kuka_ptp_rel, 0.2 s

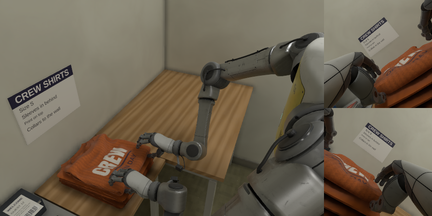R joints 57 30 -120 92 -31 -90 138, 607 -72 95, 70 4 -71, 71 3 70, 48, tips 13 19 134, 25 83 135, 6 83 135, -11 83 131. L joints 34 37 -91 92 -48 -79 121, 594 124 95, 70 3 -71, -71 -4 -70, 48, tips 13 -19 134, 24 -83 136, 6 -83 135, -11 -83 131. Torso joints 855. Base. Camera 190 588 854, 37 -74 -56, -90 -45 0

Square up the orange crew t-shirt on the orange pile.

R: PTP_REL {A1 0.24, A2 0.54, A3 0.19, A4 1.29, A5 0.67, A6 0.33, A7 -0.53}
R: GRIP(36.9)
R: SET_thumb({thumb_x 1.0, thumb_y 3.0, thumb_z 0.0})
R: SET_index({index_x 0.0, index_y -4.0, index_z 0.0})
R: SET_middle({middle_x 0.0, middle_y -7.3, middle_z 0.0})
R: SET_ring({ring_x 0.0, ring_y -2.0, ring_z 0.0})
L: PTP_REL {A1 0.63, A2 0.37, A3 -0.89, A4 0.97, A5 1.03, A6 -0.64, A7 -0.06}
L: GRIP(38.1)
L: SET_thumb({thumb_x 1.0, thumb_y -2.0, thumb_z 1.0})
L: SET_index({index_x 0.0, index_y 3.5, index_z 0.0})
L: SET_middle({middle_x 0.0, middle_y 3.0, middle_z 0.0})
L: SET_ring({ring_x 0.0, ring_y 3.0, ring_z 0.0})
